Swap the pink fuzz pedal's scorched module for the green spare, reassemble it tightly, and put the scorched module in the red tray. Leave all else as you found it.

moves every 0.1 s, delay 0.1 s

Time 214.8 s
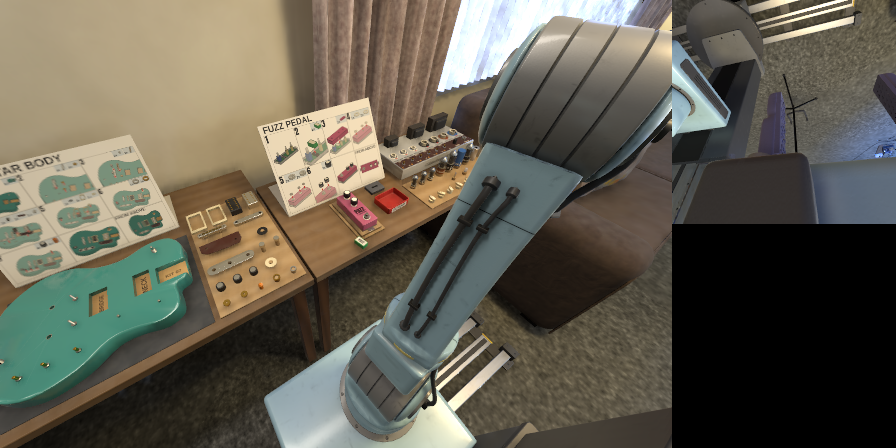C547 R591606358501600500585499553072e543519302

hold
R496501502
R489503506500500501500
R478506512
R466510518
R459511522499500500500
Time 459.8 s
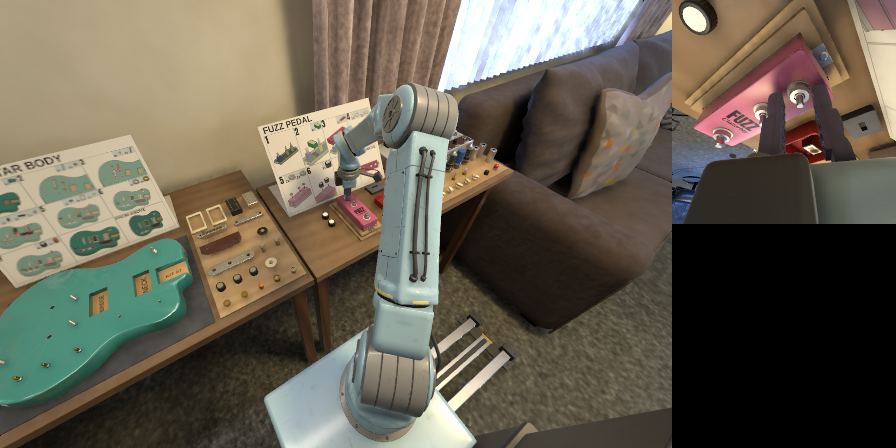C547 R511646419500600500477500597023e535549356

R502501503500458501500
R499500504500469500477
R499500503500485500500e507505503
R500500500500496500500
hold
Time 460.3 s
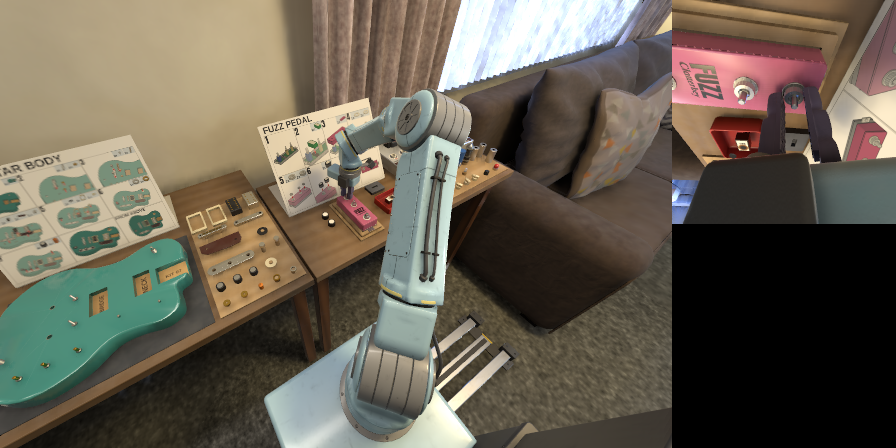C547 R512646421500600500421500561016e541552358

hold
hold
R501501499
hold
hold
R500501498500513500500
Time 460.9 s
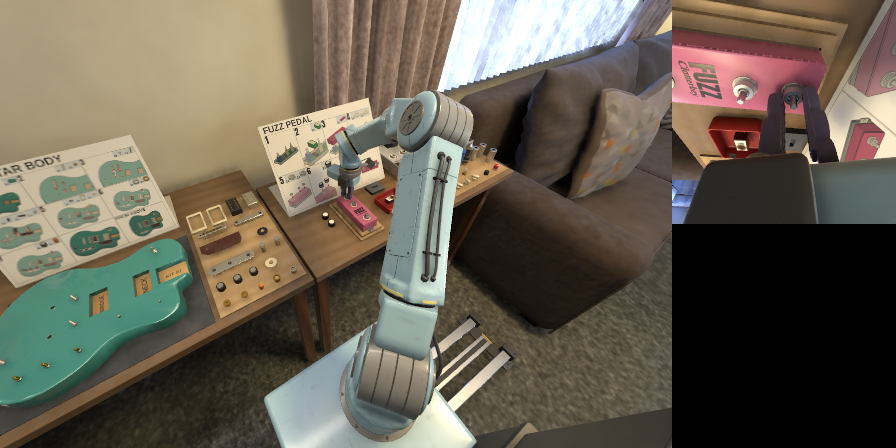C547 R512646421500600500420500560015e542552358

R500501498499527500500
R499501497499540500500
R498501497499549499500
R498501498499554499500
R498501498499555499500
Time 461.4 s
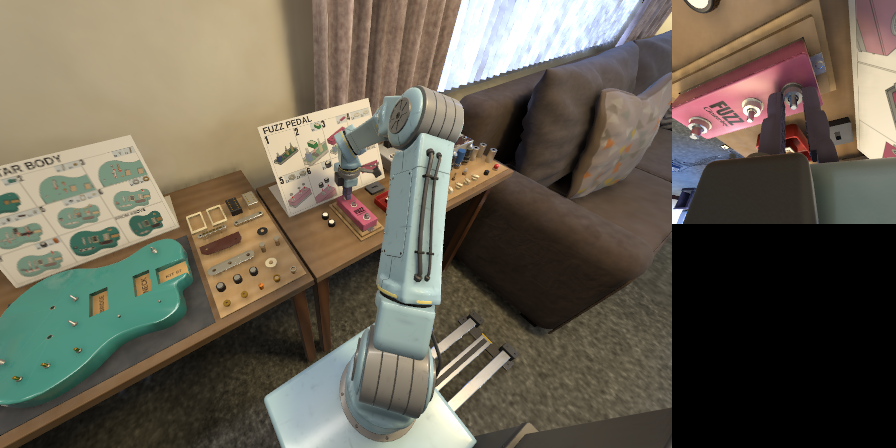C547 R511646420499600500473499596015e537550357

R498501499499556499500
R498501499499556499500
R498501500499558499500
R499501500498558499500
R499501500498559499500
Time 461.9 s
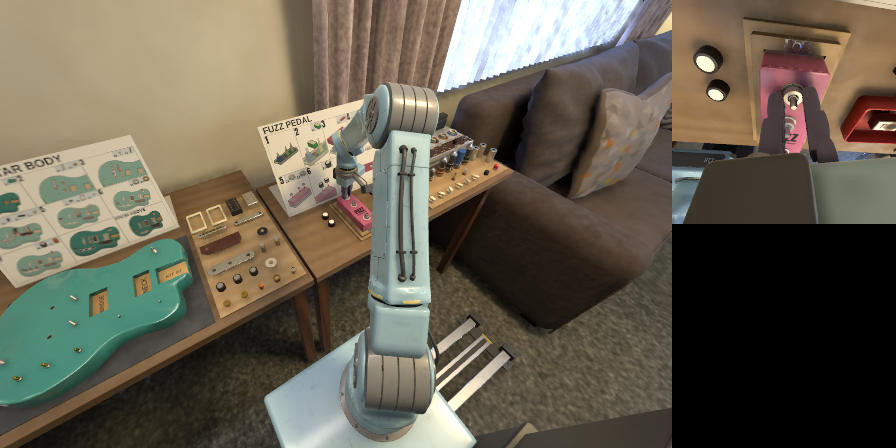C547 R509646421499600501571499571015e526548356

R500501501498560499500
R500501501498560499500
R501501501498560499500e482502501
R502501500499559500500
R502501500499559500500
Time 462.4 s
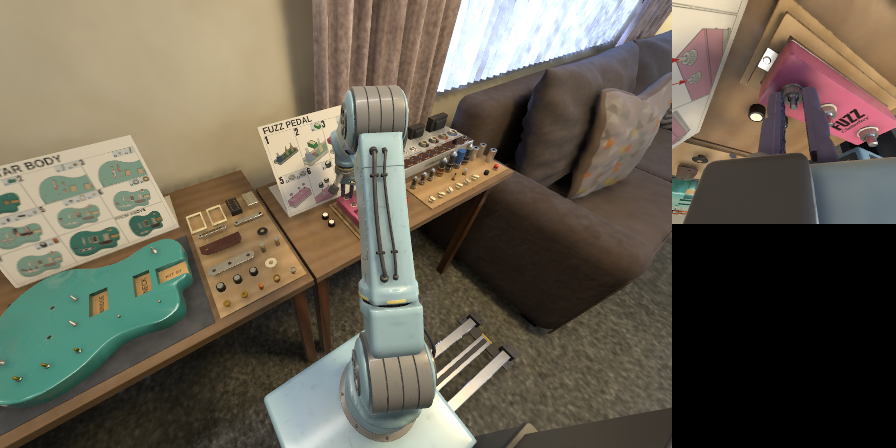C547 R509646423500600501595500469015e515548356

R503501500498560500500
R503501499498559500500
R503501499499560499500
R503501498499559499500
R503501498498560500500
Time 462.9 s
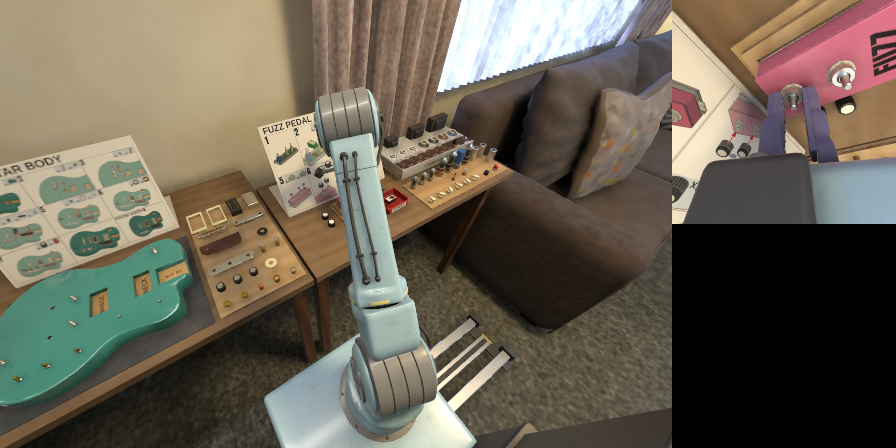C547 R510646424500600501515501401015e505550356

R503501497499560500500
R503501497499559500500
R502501496499560500500
R502501496499552500500
R501501497500539500500e487505499
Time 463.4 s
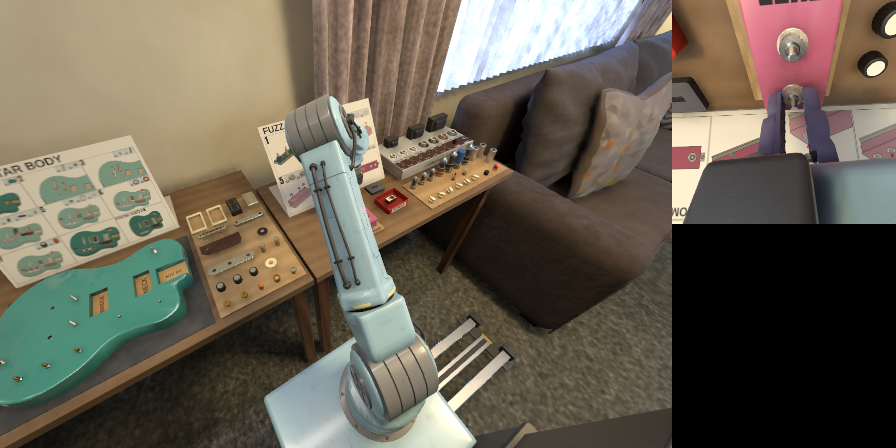C547 R512646423500600500420500440015e493554355

R500501498500526500500
R500501499500512500500
hold
hold
R500501500500502500510
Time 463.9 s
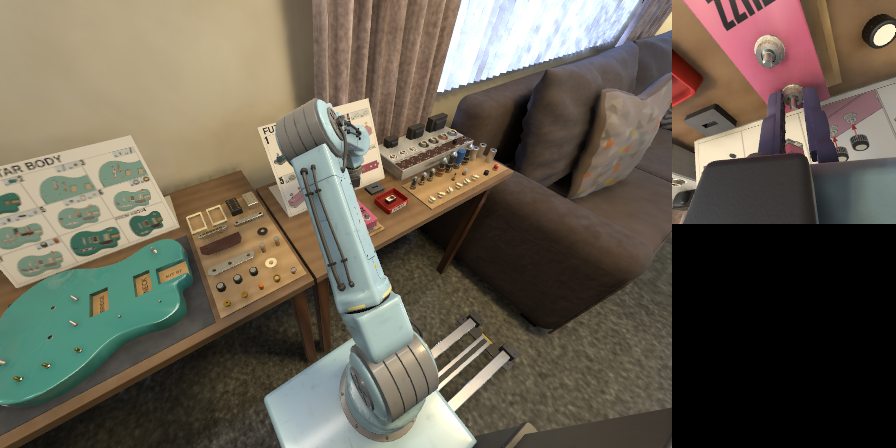C547 R512646422500600500406500467015e489555355

R500501500500502500508
hold
hold
R500498500
R501492501
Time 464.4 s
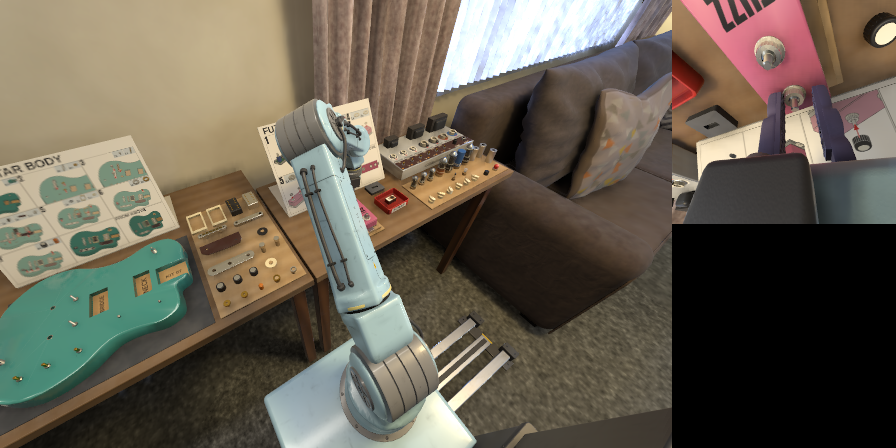C547 R512646422500600500405500468024e489555355

R501485501
R501479500500498500500
R498480499500492500500
R494488497500477500500
R491496494500463500509
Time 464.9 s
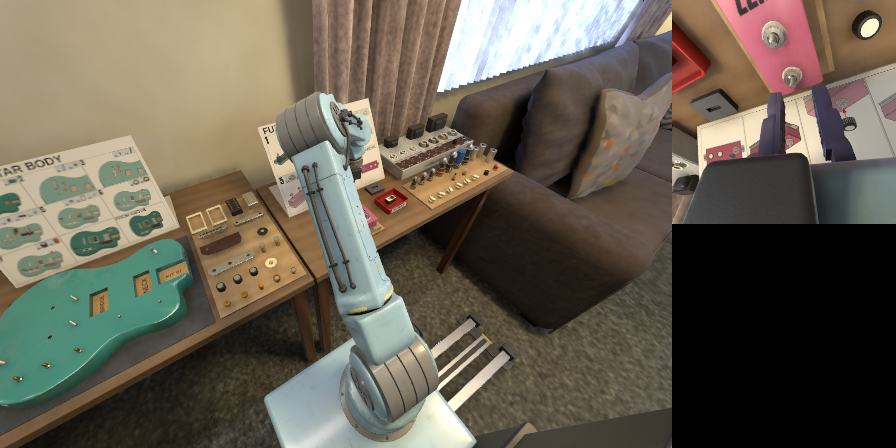C547 R512639422500600500407500463024e490551352

R489502493500454500500
R487504492500448500500
R487506492500447500500
R487507492500446501500
R486508492500446501500
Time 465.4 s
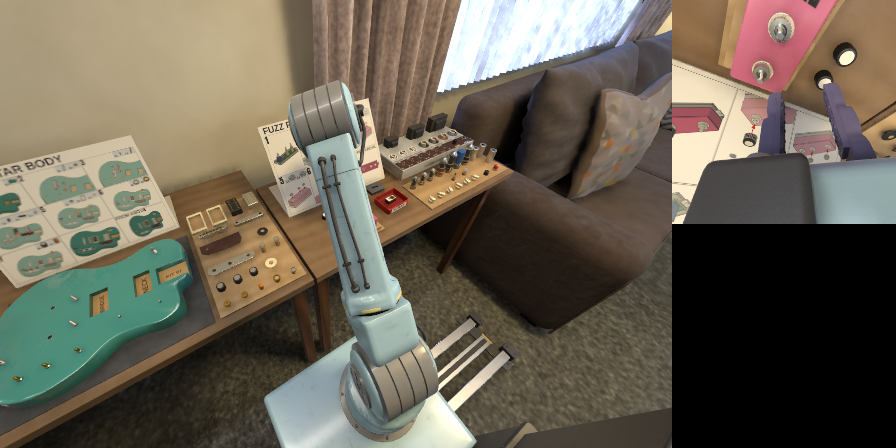C547 R505640418500600500479500402033e496546349

R487508492500447500500
R486508491500447500500
R486508492500447501500e515497501
R487509492500447501500e515499502
R488509492500447500500e512500503
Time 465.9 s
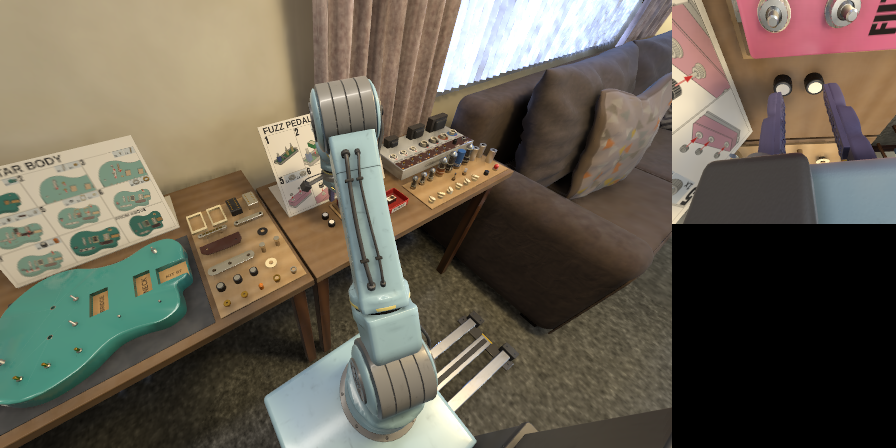C547 R498644414500600500573500432033e503543349

R486509492500446500500
R487509492500447501500
R487510492500447501500
R488509492500452500500
R490507494500464500500
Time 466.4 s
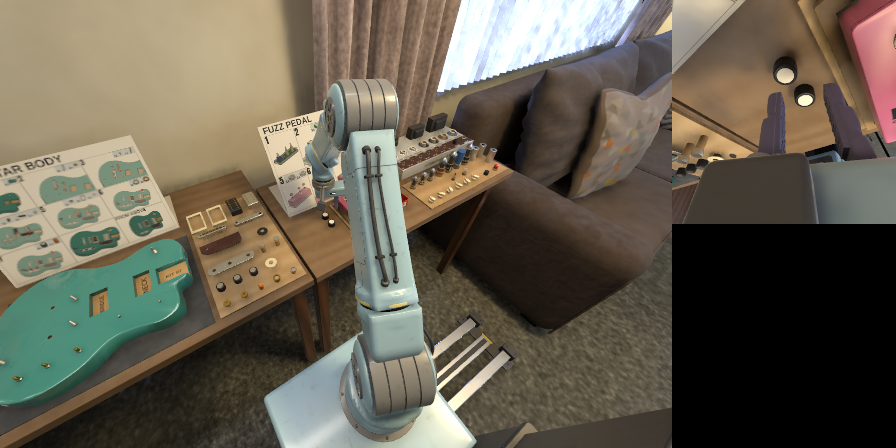C547 R490649409500600500596500526033e509544351

R494504497500477500500
R497501498500489500500
hold
R500500500500500501500
hold
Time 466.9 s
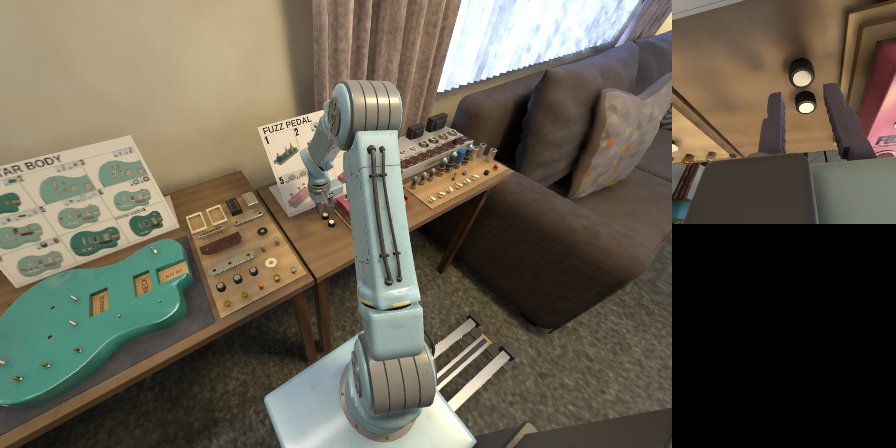C547 R488651408500600500584500554033e511545352

hold
R501504500
R501509501
R501514501
R500517501
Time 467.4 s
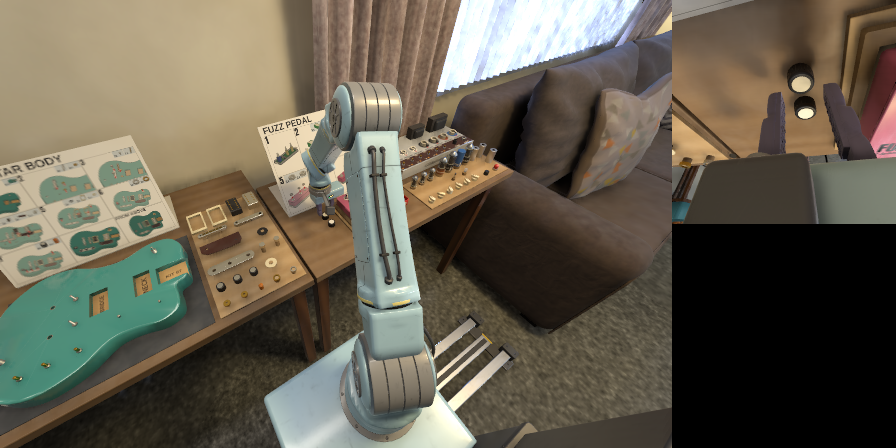C547 R488654408500600500584500554033e511546353

R500514500
R500509500
R502504501
R503502502
hold
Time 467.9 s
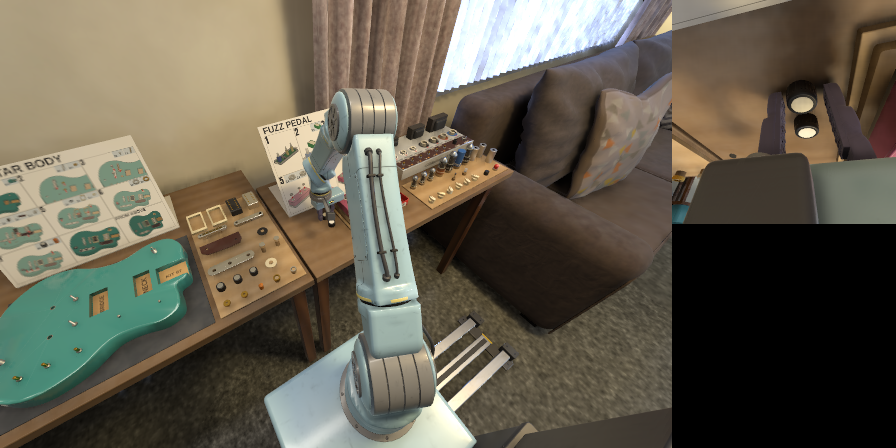C547 R489659409500600500584500554033e511549356

hold
R500499500500500500483
hold
hold
hold
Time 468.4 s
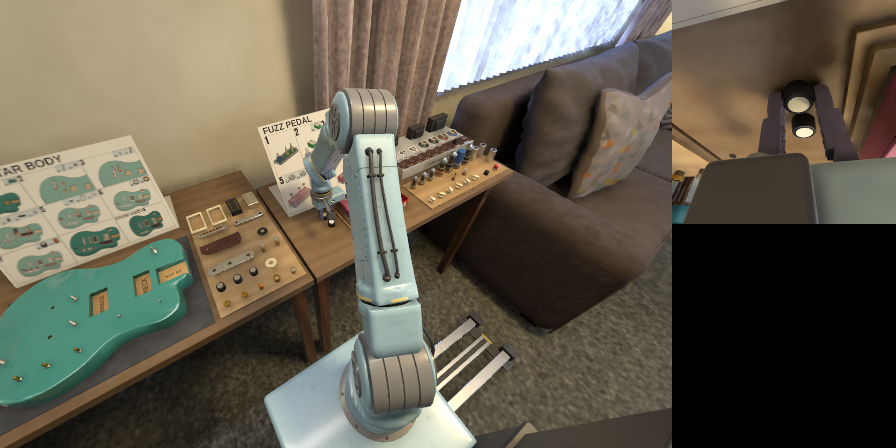C547 R489659409500600500584500554024e511549357

hold
hold
hold
hold
R500495500
R501488501
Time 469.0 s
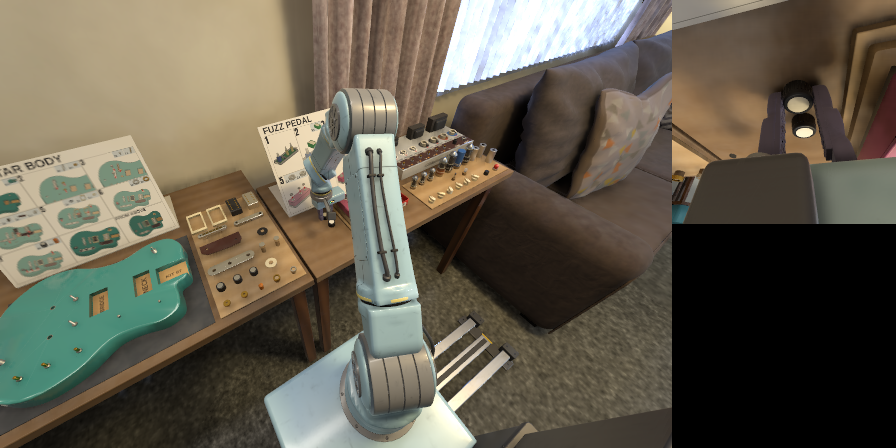C547 R489659409500600500584500554024e511549357

R505478503
R509470506
R518468511
R526473516500500500500
R531481519
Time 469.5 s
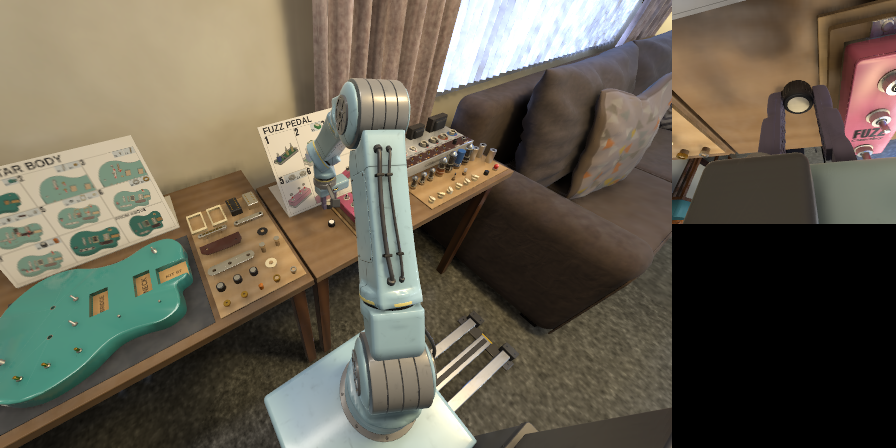C547 R494646412500600500584500554024e515544352

R530489519
R524496515
R515501509
R507501504
hold
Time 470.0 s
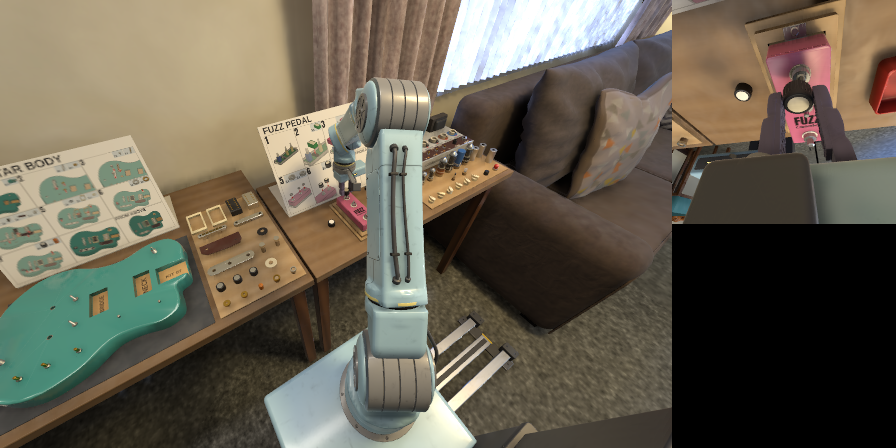C547 R508641420500600500584500554024e522545353

hold
hold
R499502500
R499503501
R500504501
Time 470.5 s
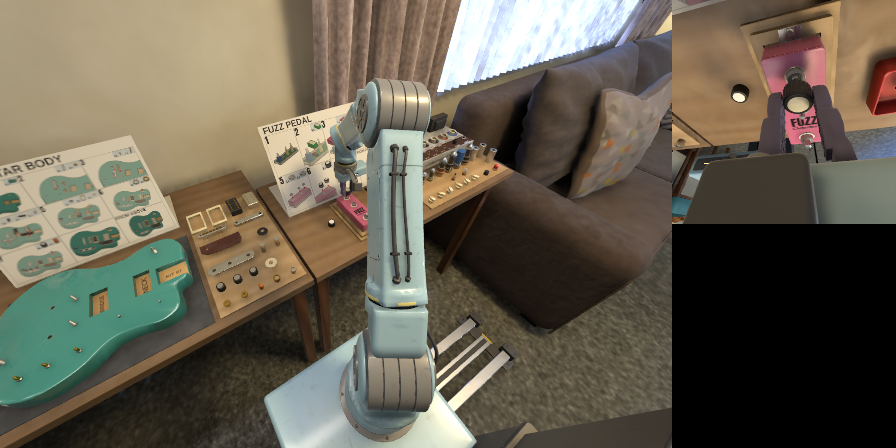C547 R508641420500600500584500554024e522545354

R500505500
R500506500
R500506500
hold
hold
